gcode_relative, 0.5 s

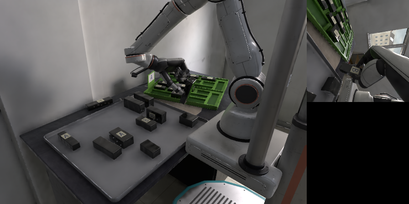R 359 -37 153, -67 -20 -71, 11 -98 17, 18, tips 22 39 176, 21 93 177, 10 64 89, -14 60 80, -31 59 72. Camera -192 733 573, 62 -63 -46, -71 -70 0

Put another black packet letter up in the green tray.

G91 G1 X16.1 Y-144.3 Z-1.0 A-3.5 B-22.7 C-16.9 S3.3
